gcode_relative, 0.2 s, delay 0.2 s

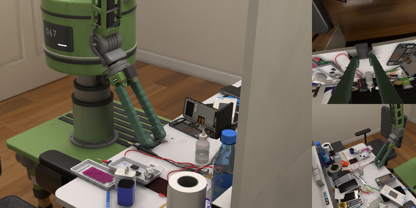R 268 475 25, -1 57 -82, -100 -1 0, 40. Camera 1361 1325 766, -72 -55 -42, -61 79 1

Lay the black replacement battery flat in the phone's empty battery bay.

G91 G1 X0.2 Y-19.6 Z1.8 A0.0 B0.0 C0.0 S48.0
